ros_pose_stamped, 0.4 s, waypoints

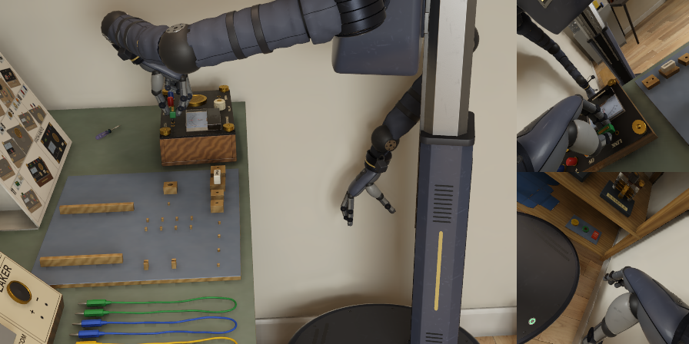R 70 -264 533, -33 -3 -94, 94 7 -33, 96, tips 15 -12 123, 21 106 124, 4 106 125, -13 107 122, -28 104 102. L 502 24 932, 0 0 -100, 96 30 0, 8, tips 15 -36 124, 23 -59 126, 6 -59 125, -10 -42 56, -22 -42 51. Base. Camera -102 1770 1658, 20 -88 -44, -98 -21 -4
right_pose: {position: {x: 0.0701, y: -0.2641, z: 0.5329}, orientation: {x: -0.669, y: -0.724, z: 0.125, w: 0.115}}
right_gripper: {position: 0.0960}
right_thumb: {thumb_x: 0.0150, thumb_y: -0.0121, thumb_z: 0.1231}
right_index: {index_x: 0.0211, index_y: 0.1057, index_z: 0.1242}
right_middle: {middle_x: 0.0040, middle_y: 0.1063, middle_z: 0.1253}
right_ring: {ring_x: -0.0125, ring_y: 0.1067, ring_z: 0.1216}
right_little: {little_x: -0.0281, little_y: 0.1044, little_z: 0.1022}
left_pose: {position: {x: 0.5022, y: 0.0243, z: 0.9323}, orientation: {x: -0.594, y: -0.805, z: -0.002, w: 0.001}}
left_gripper: {position: 0.0079}
left_thumb: {thumb_x: 0.0154, thumb_y: -0.0360, thumb_z: 0.1238}
left_index: {index_x: 0.0232, index_y: -0.0590, index_z: 0.1256}
left_middle: {middle_x: 0.0064, middle_y: -0.0588, middle_z: 0.1253}
left_ring: {ring_x: -0.0105, ring_y: -0.0423, ring_z: 0.0561}
left_little: {little_x: -0.0220, little_y: -0.0417, little_z: 0.0510}
base: {forward: 0.0000, left: 0.0000, turn_left: 0.000}

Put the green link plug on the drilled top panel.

right_pose: {position: {x: 0.0702, y: -0.2644, z: 0.5328}, orientation: {x: -0.669, y: -0.724, z: 0.125, w: 0.115}}
right_thumb: {thumb_x: 0.0149, thumb_y: -0.0120, thumb_z: 0.1231}
right_index: {index_x: 0.0211, index_y: 0.1056, index_z: 0.1243}
right_ring: {ring_x: -0.0126, ring_y: 0.1067, ring_z: 0.1216}
left_pose: {position: {x: 0.5046, y: 0.0245, z: 0.9256}, orientation: {x: -0.601, y: -0.799, z: 0.019, w: 0.010}}
left_gripper: {position: 0.0000}
left_thumb: {thumb_x: 0.0191, thumb_y: -0.0646, thumb_z: 0.1101}
left_index: {index_x: 0.0208, index_y: -0.0434, index_z: 0.1193}
left_middle: {middle_x: 0.0053, middle_y: -0.0438, middle_z: 0.1181}
left_ring: {ring_x: -0.0107, ring_y: -0.0425, ring_z: 0.0558}
left_little: {little_x: -0.0215, little_y: -0.0413, little_z: 0.0510}
